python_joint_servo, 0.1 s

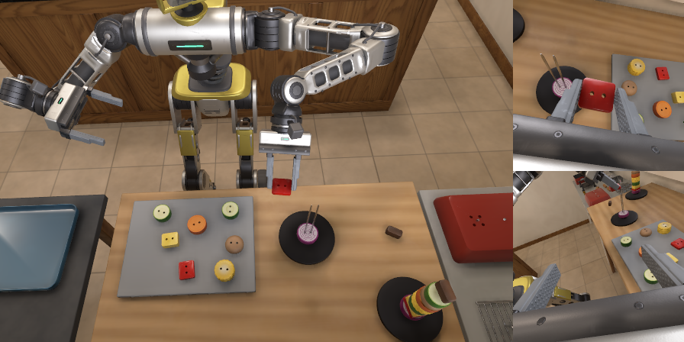R joints 26 47 9 122 -62 85 -29, 356 -175 1124, 12 93 -34, 99 -14 -4, 110. L joints 111 65 -99 122 -113 67 58, 504 245 1073, 69 -6 -72, -8 -100 0, 44. Torso joints 397. Camera 881 213 1732, -53 -3 -85, -2 100 -3
right.servo_j([0.448, 0.816, 0.150, 2.124, -1.090, 1.488, -0.501])
right.gripper.move(0.110)
left.servo_j([1.944, 1.139, -1.736, 2.127, -1.980, 1.178, 1.015])
left.gripper.move(0.044)
torso.move(0.397)

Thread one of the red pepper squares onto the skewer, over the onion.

right.servo_j([0.450, 0.817, 0.149, 2.124, -1.090, 1.488, -0.500])
left.servo_j([1.995, 1.244, -1.726, 2.119, -1.932, 1.224, 0.950])
left.gripper.move(0.041)
